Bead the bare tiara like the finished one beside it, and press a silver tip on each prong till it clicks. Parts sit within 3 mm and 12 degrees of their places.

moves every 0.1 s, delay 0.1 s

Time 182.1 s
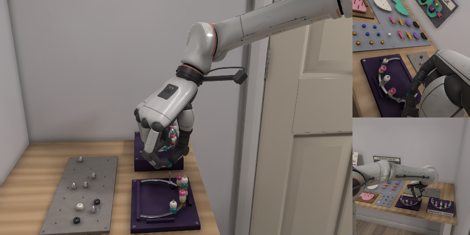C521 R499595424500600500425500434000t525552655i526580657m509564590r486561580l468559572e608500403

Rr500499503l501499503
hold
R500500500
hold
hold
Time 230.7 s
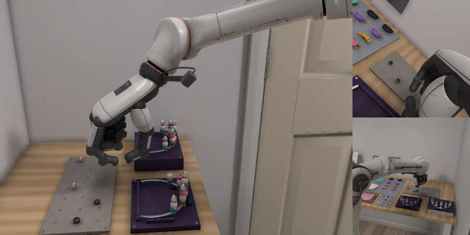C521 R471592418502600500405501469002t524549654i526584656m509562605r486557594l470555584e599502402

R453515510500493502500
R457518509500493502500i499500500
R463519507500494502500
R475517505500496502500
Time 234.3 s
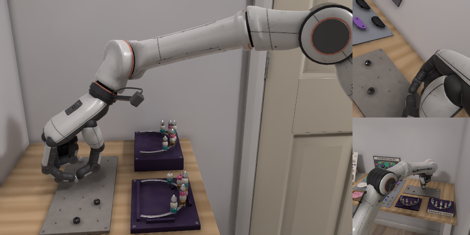C521 R448603422500600500410500456000t524553654i526579657m509562596r486558585l470557577e573518410

R546484498m500500496r499501496l500501497
R550486498500501499500
R550488497m500501497r499502498l500501498
R550490497499501498500
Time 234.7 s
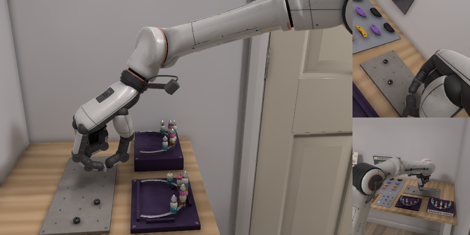C521 R466596421498600500410499457000t524553654i526579657m509562591r486559581l469559573e590507406

R551492498
R551494498500501498500
R549495498
R546497498500501498500
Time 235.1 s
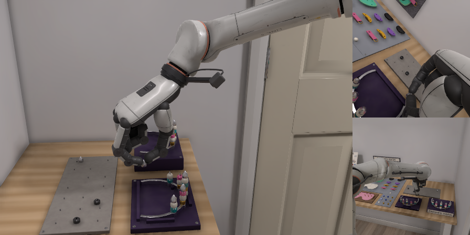C521 R488592420499600500409499459000t524553654i526579657m509563589r485560580l469559572e609500401

R537501499
R524504499
R512504499
R504502500
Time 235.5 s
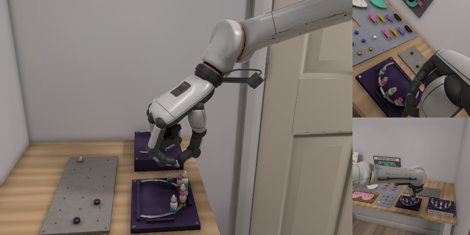C521 R504592419499600500408499460000t524553654i526579657m509563589r485560580l469559572e623498395

hold
hold
hold
hold
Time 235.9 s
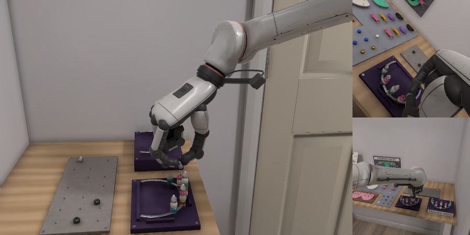C521 R505593419500600500408500460000t524553654i526579657m509563589r485560580l469559572e623498395

hold
hold
R500500500
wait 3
R501500499
R501502499
R501503499
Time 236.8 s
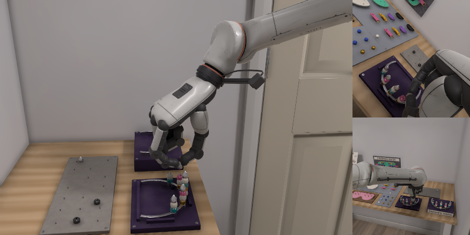C521 R505593419500600500408500460000t524553654i526579657m509563589r485560580l469559572e623498395

R500504499
R500504499
R500504500
R500504500
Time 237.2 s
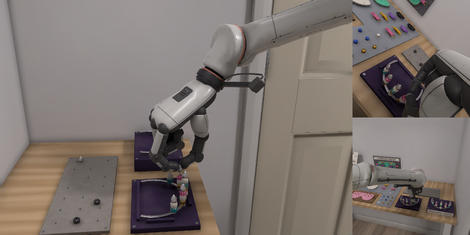C521 R505595418500600500408500460000t524553654i526579657m509563589r485560580l469559572e622498396

R501504500
R501503500
hold
hold
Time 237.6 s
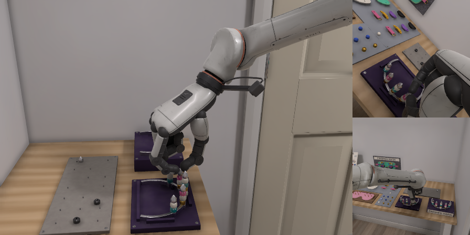C521 R505597418500600500408500460000t524553654i526579657m509563589r485560580l469559572e622498396

hold
R500499500t501504498i501496498
R500498499t500499500i500499500
R500497499i500501500
R500496499t500498500i500502500
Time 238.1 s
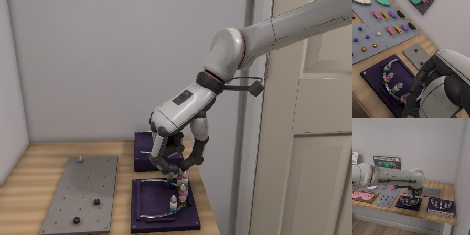C521 R505596418500600500408500460000t524553654i526578657m509563589r485560580l469559572e622498396

R501496499t500498500i499504500
R501496499t500503501i500497500m500499517r500497514l501496513
R500498500t501505501i501495500
R500500500
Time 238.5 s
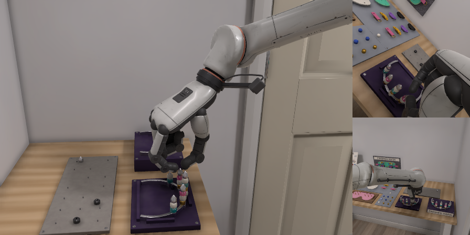C521 R505595418500600500408500460000t524553655i526580657m509561598r486557587l469556579e622498396

Rt500505500i500496500r500500503
Rt500502499i500498499m499500500
R500503500t500503498i500497498m500500498r500500498l501500498
R501507500t501505497i501495497m500500497r500501497l501501497
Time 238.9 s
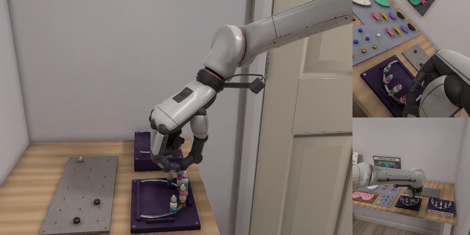C521 R505595418500600500408500460000t524556655i526576657m509562605r486557594l470555585e622498396

R501509500m500500497
R501512499m500500497r500501498
R502515499i501496499l500500499
R502517499r500500499
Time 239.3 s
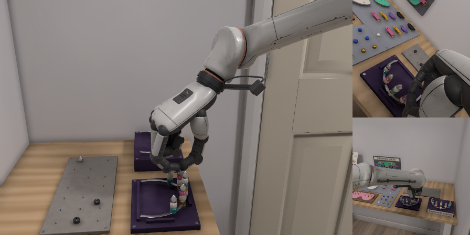C521 R505596418499600500408499460000t524555654i527576656m509562602r486558590l470556582e622498396

R502517499
hold
hold
R501512499t500503500i500497500
R501508499t500499500i500499500
